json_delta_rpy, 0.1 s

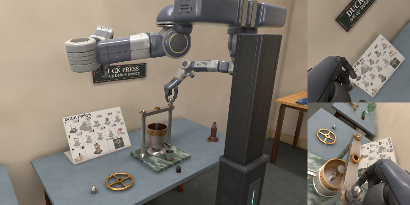R 512 -191 345, 1 1 -100, 22 98 1, 13, tips 16 28 124, 16 67 125, 6 45 63, -10 43 56, -22 42 51. L 503 257 527, 0 0 -100, -95 30 0, 29, tips 16 -17 107, 16 -77 108, 6 -44 74, -9 -40 66, -21 -39 60. Base. Camera -518 770 740, 75 -60 -28, -62 -78 2

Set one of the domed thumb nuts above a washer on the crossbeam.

{"right": {"position": {"x": 0.0, "y": 0.3, "z": -2.1}, "rotation": {"roll": 0.1, "pitch": -0.2, "yaw": 0.0}, "grip": 0.00}}
